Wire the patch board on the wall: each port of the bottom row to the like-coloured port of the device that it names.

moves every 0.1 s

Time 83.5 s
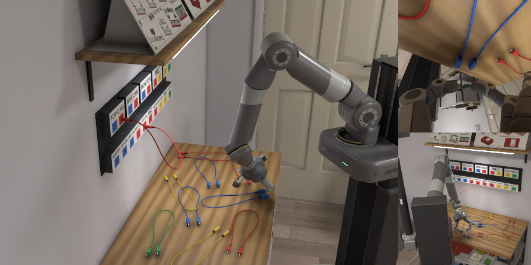C525 R571753666546577544448483584024t500475658i530625657m500523660r470622659e567605627

R499505500
hold
hold
hold
R499501500
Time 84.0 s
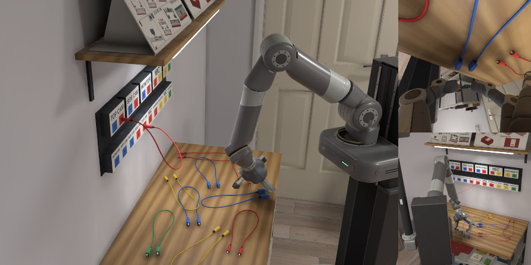C525 R571754666545578544447483583024t500475658i530625657m500523660r470622659e566606626

R500504499
R500509498
R500514497500501500500
R500517496501502500500
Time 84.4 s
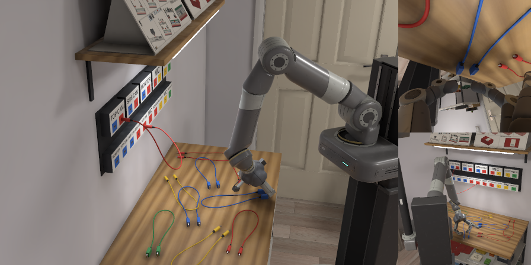C525 R570758665545578544448483584024t500475658i530625657m500523660r470622659e564609625

R501518497
R500517498
R500514499
R500512500e494509504
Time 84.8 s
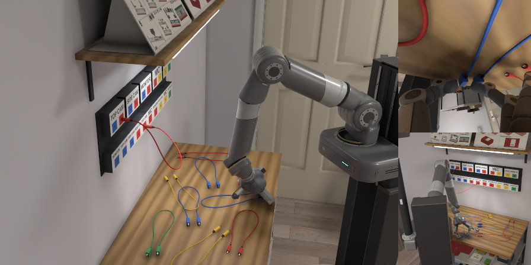C525 R571765664546577544449482584024t500475658i530625657m500523660r470622659e560616623

R500510500e495508504
R500507500e497505501
R499505501e499503499
R499505501
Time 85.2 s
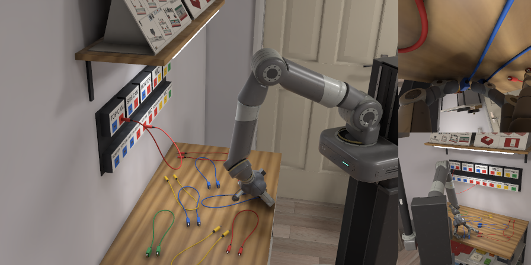C525 R571767664546577544449483584023t500476656i530625657m500522660r470622659e559617625

hold
hold
R498504501t500503502m500495500r500502498
R497504501
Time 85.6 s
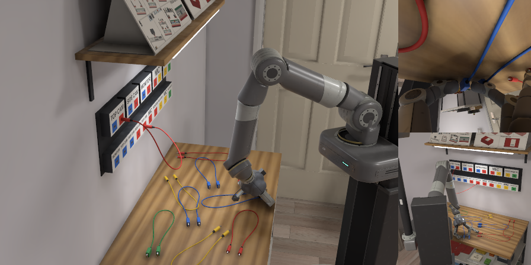C525 R571767664546577543449484584022t500477656i530625657m500522660r470622659e559617625

R497504502501500501500
Rt500503501m500495500r500503497
R498504502m500495500
hold
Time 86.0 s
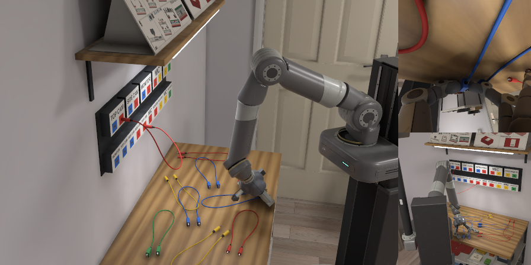C525 R571767664546578543449484584012t500480656i530625657m500516660r470621660e559617625

Rt500502502m500495500
Rt500501501i500499501m500495498r500503497
Rt500508497i500495504m500484491r500500499
R498502502t500515492i500493506m500475482r500497503
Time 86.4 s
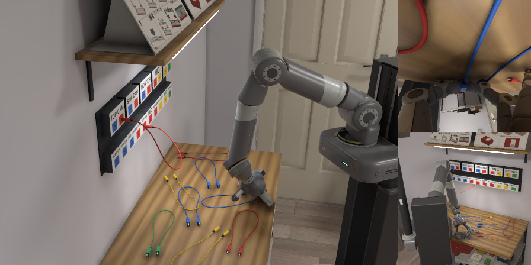C525 R571767664546578543449483584007t500481656i530624658m500512659r470620661e559617625

R499499502t500517490i500493506m500474480r500494505
R500494501t500519490i500492506m500473482r500494505
R500485500i500492506r500493505
R500478500t500516492i500492506m500476485r500493505
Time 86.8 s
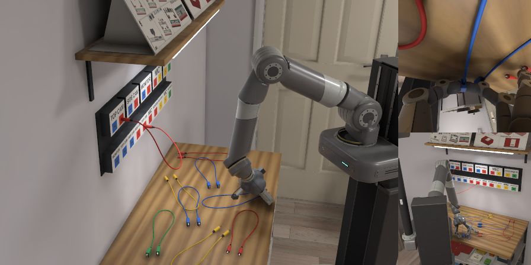C525 R570764664546578544449482584005t500482656i530615665m500511659r470613667e561615625

R500476500t500512493i500492505m500480488r500493505
R501478500t500509495i500492505m500485492r500492505
R500485500t500508496i500492505m500487493r500497502
R500492500i500492505
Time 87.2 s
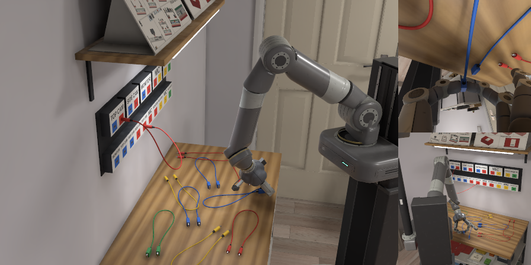C525 R570755664545578544449482584006t500482657i530606671m500511659r470604673e566607625

Ri500492505r500501499
Ri500494503r500501499
hold
Ri500499500r500498501
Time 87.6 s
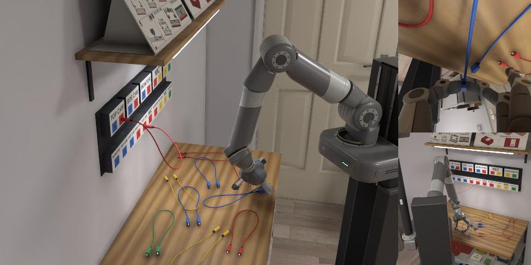C525 R570755664546577544449482584006t500482657i530598675m500511659r470606671e566606625

R500499500i500499500r500496502
R500497500i500498501m500487493
R500494500
R499486498499499500500i500497501r500497502
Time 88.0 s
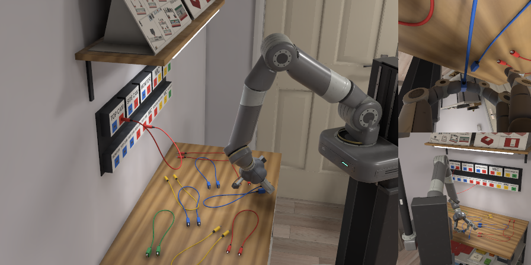C525 R570753664546577544449482584006t500482657i530596676m500511660r470602673e567605625

R498475493498498501500
R496461482496496504500
R493452472493493506500r500500499
R492449466492492508500t500509495m500485492r500501499
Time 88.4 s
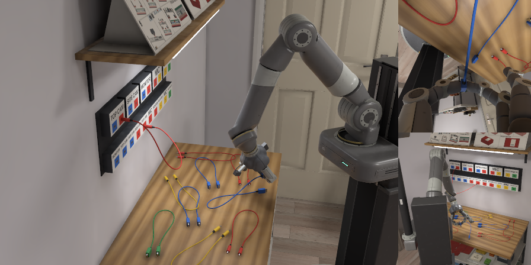C525 R567735655536584541443485581006t500482657i530594677m500511660r470599675e581590626

R491449464492491508500t500511493i500501500m500482490r500501499
R490450462491490508500t500513492m500480488r500497501
R490449460491490509500t500515491m500477485
R489446459491489509500t500517489m500474483
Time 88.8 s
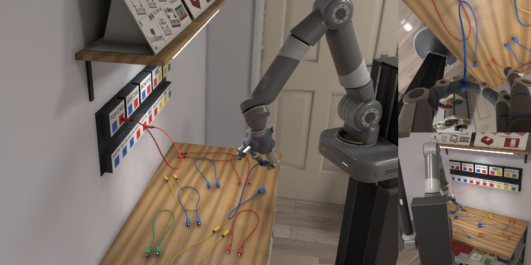C525 R563712638517593533433486573005t500482657i530595676m500511659r470597675e607572629

R488443457490488510500t500519488m500472481r500497501
R486439454489487512500
R485438452490486513500
R485439453491486514500t500518488
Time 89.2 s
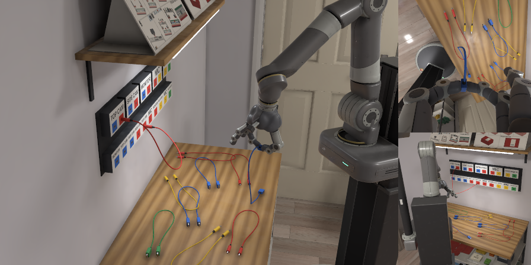C525 R556686617493598520422482560005t500483657i530595677m500511660r470595676e634565636

R484443455491486514500
R483445457491486514500
R483449459492486515500
R482452461492486516500
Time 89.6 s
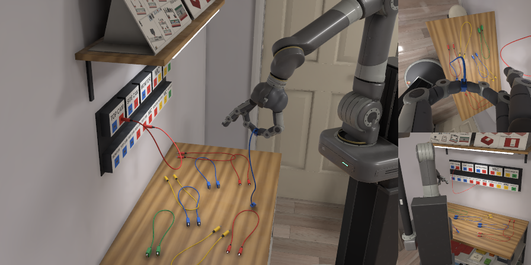C525 R549665601471596506417472547005t500483657i530595677m500511660r470595676e650564641

R481456464493486516500
R481461467493486517500
R480466470494486517500
R479470473495487518500
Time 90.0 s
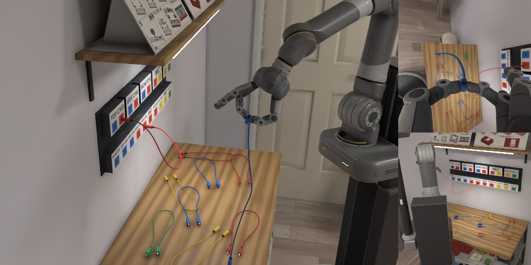C525 R539645584447584487418452531005t500483657i530595677m500511660r470595676e657565644

R478475476495487518500
R477480480495487518500
R475487485496487519500
R474493488496487520500
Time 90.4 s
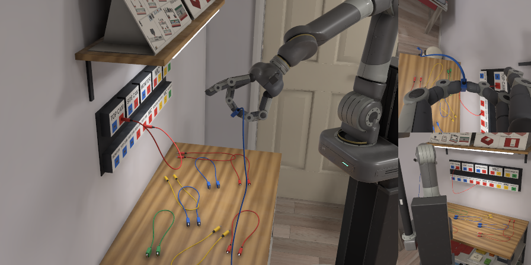C525 R528637575430565471429432519005t500483657i530595677m500511660r470595676e658565646

R473499492497488520500
R473505496498489520500
R473512499498489519500
R472518503498489518500e470498485
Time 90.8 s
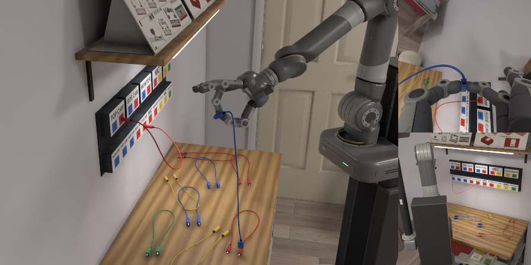C525 R517638572421543456449415510005t500483657i530595677m500511659r470595676e653565641

R472521508498491518500e459499489
R472524511499492518500
R472526512499492517500
R472529512499492517500
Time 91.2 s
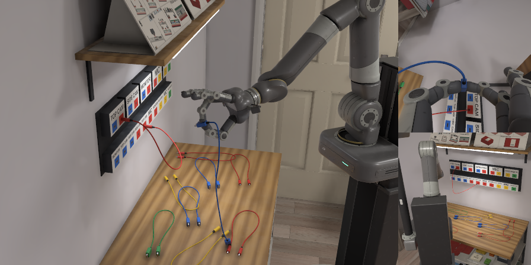C525 R504647576419521445472404505005t500483657i530595677m500511659r470595676e633565636

R472531514500493516500
R472531515500494516500
R469529515500494516500
R465529516500494514500
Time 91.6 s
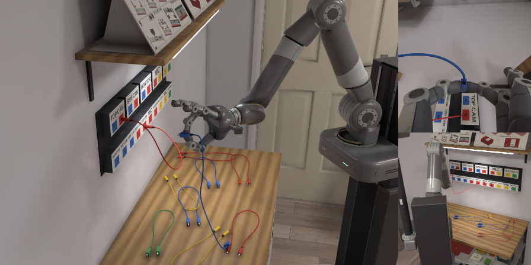C525 R491659581422502438495400503005t500483657i530595677m500511659r470595676e603574634

R462525515500496511500
R459517514499497508500
R457509512500498505500
R456505512
